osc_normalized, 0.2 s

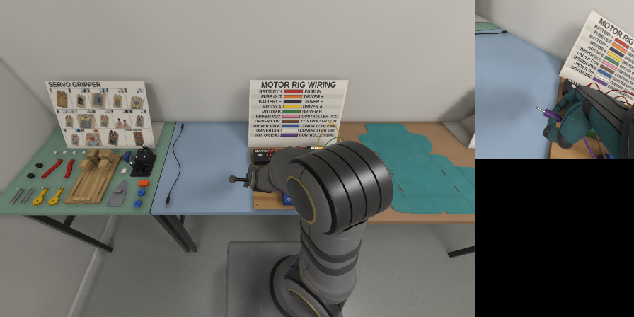R 404 125 64, 2 28 -96, 97 -26 -5, 1, tips 14 29 89, 16 46 91, 5 37 53. Base. Head 0 52. Camera 14 159 701, 62 0 -79, 0 -100 0

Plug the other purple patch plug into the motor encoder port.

[0.194, -0.006, 0.217, -0.141, -0.197, 0.130, 1.00, 0.000, 0.000, 0.000, 0.000, 0.000, 0.000, 0.000, 0.000, 0.000, 0.000, 0.000, 0.000, 0.000, 0.000]
